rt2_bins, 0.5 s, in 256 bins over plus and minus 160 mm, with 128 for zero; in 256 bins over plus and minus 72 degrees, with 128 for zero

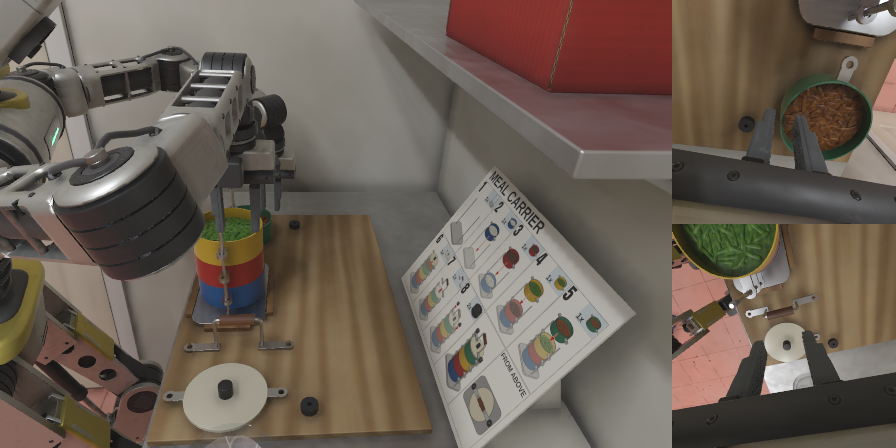R 353 -179 249, 1 0 -100, 96 -29 1, 39. L 471 126 110, 0 0 -100, -94 35 0, 20. Base. Camera 262 -791 599, 32 81 -50, 94 -35 4

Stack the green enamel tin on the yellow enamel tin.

0 102 75 54 128 128 129 157 128 128 128 128 128 128 208 128 128 128
